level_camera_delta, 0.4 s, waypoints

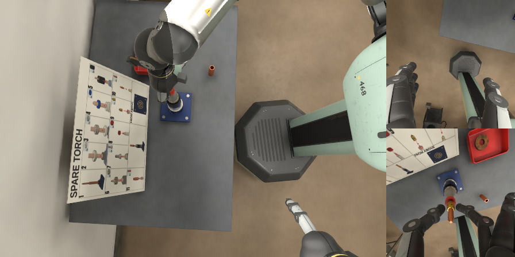R -71 630 210, 1 100 1, 29 -1 96, 20, tips 0 -20 145, 23 102 130, 0 18 147, -23 103 129. L 233 535 -179, 0 100 0, -9 0 100, 126, tips 0 76 145, 23 -74 147, 0 -74 147, -23 -74 147. Base. Camera 880, 0 99 14, 100 0 0

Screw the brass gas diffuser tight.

R500500500499397500494t500504500i500501499m500495500r500500500 L500500500500500500500 B500500500
